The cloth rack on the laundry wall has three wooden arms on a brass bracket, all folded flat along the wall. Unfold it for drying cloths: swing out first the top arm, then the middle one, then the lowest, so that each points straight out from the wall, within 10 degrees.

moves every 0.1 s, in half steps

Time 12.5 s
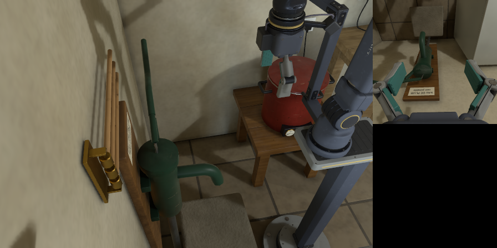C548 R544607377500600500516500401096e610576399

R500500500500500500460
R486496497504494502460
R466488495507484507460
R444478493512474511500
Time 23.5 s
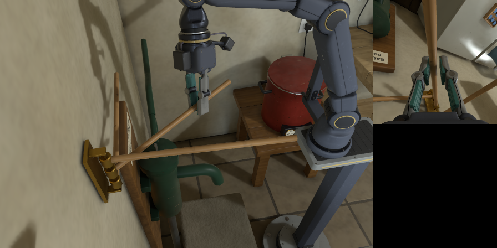C548 R504614365503591459567467433016e573581400

R562496471469530477500
R562496466470530479500
R559498463468530480500
R558498457467530481500
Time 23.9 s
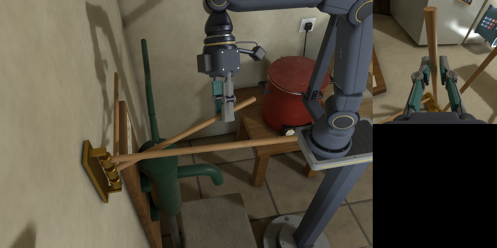C548 R517613357505578437543442431016e589577399

R557498452467530481500
R554498447466528483500
R551498442467528485500
R543498445469526489500
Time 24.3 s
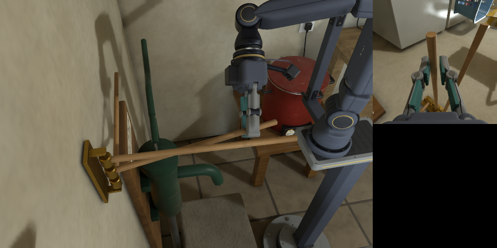C548 R529613345497558419519421442016e606575396

R533498451473520491500
R522498460481516496500e540506485
R515498472486510497500
R508500486492506498500
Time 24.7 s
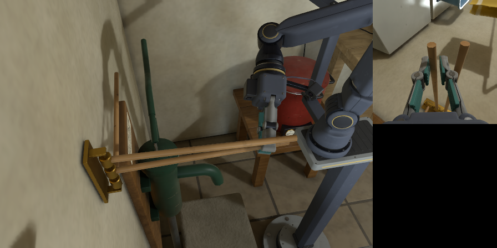C548 R534613336488545411508411454016e615576393

hold
hold
hold
R500498514500498500508
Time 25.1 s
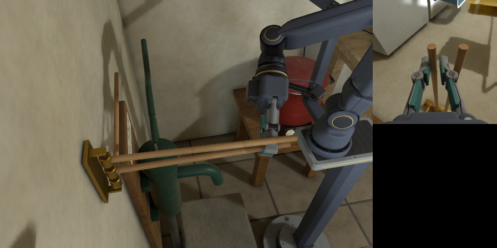C548 R535613336488544411507411455016e616577393

R501494528501498502500
R503488538506496506500
R501484544513492509500
R491482543523486518500
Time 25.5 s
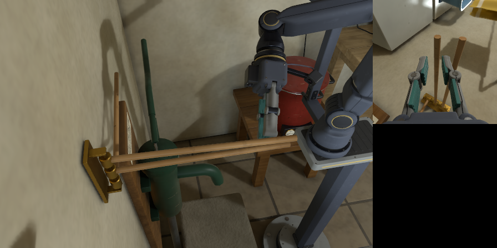C548 R535610345489549414514415450024e616577393

R480484540533480527500
R468488536537476529500
R458492531538476531500
R453494527538476531500
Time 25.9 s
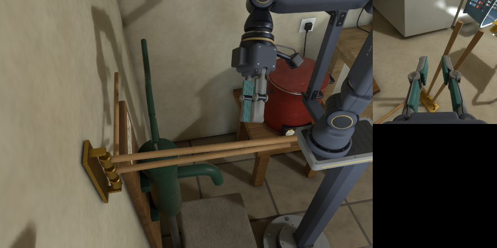C548 R528608353490570429542438434024e609576395

R448494526538476531500
R444496523536476532500
R441498523536476532500
R437498520538476531500
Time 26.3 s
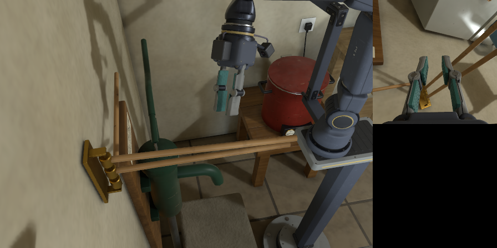C548 R515607358483584449566471431024e598576397

R434500520538478531500
R433502518536478532500
R432502516536476532500
R431504517536476532500
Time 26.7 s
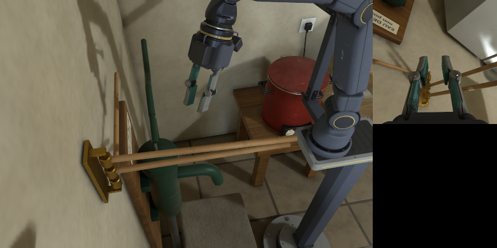C548 R500607362470591470581508442024e587577398

R430508516536476532500
R429510514538478531500
R427510512538478531500
R427512512536476532500
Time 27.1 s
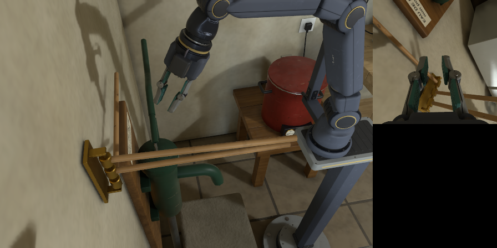C548 R483609366453588490584541464024e578579397

R427516512536476532500
R426520511536476532500
R426524511537476533500
R431530510536478532500
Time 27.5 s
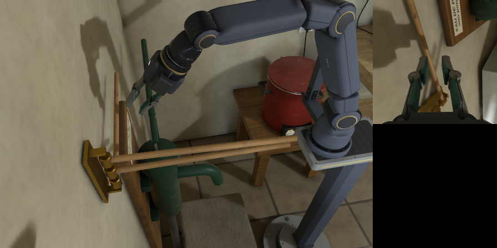C548 R467614368434575503575566495024e573581395

R436534507534478528500
R448536504522486520500
R462534503508494509500
R474526504
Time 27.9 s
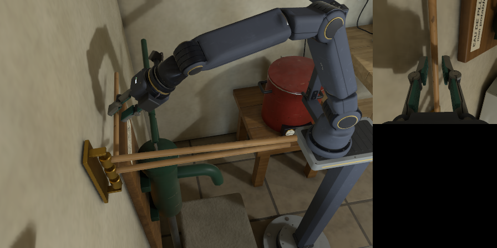C548 R456621369426567506567574511024e568583394

R485516502
R494506501
R498502501500500500500
R500502500
hold
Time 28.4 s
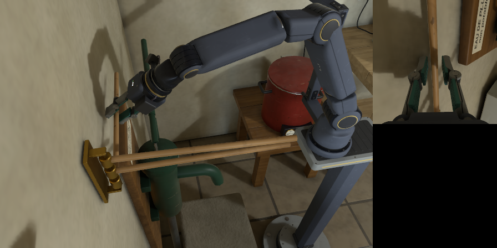C548 R455622369426566506567574511024e566584394

hold
R500500500
R503500501501502497492
R510500501499504491500
R521500503495506484500
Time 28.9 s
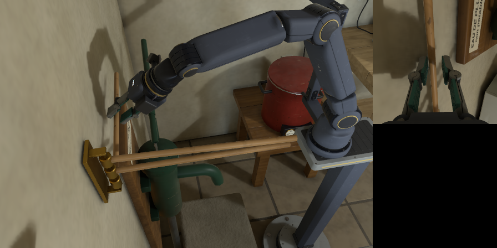C548 R456622369429570507570571509024e566584394

R531502504492510476500
R541504505490514469500
R545504505486518462500
R551504506482520459500
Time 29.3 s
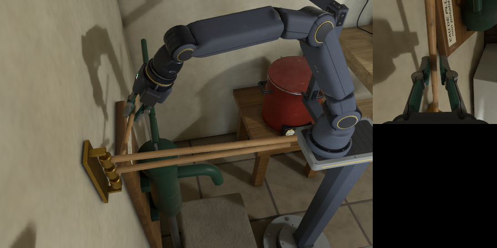C548 R466622370449586506586551494016e564586394

R552504503478522462500
R552504503478524464500
R552502500476524465500
R552502500474526466500
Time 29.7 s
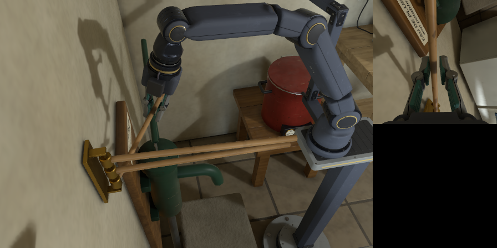C548 R477623371474596497593524471016e561587395

R554502499473526468500
R556500496472528470500
R557498493473528472500
R557498490473528472500
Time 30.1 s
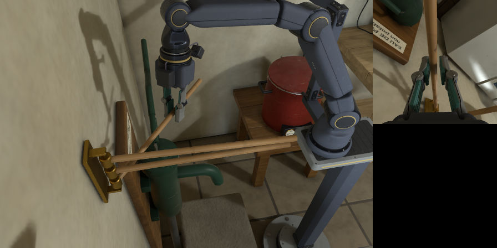C548 R490623369493598479586496449016e563586399

R557498490473530472500
R558500487473530472500
R560498484472530475500
R560498479471530476500
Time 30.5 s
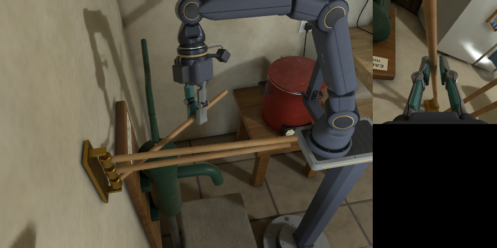C548 R503623366504591459569467435016e572582402

R559498477471530476500
R560496472472530478500
R560496467470530479500
R559498463468530480500
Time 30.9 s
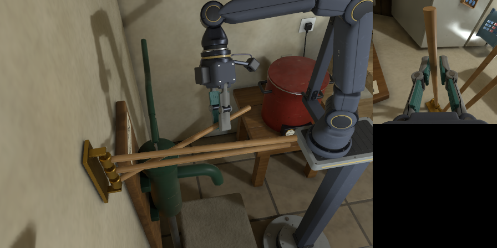C548 R516622359506578438545442432016e585577401

R559498458468528480500
R556498451467528481500
R555498444465528482500
R549498446467526485500
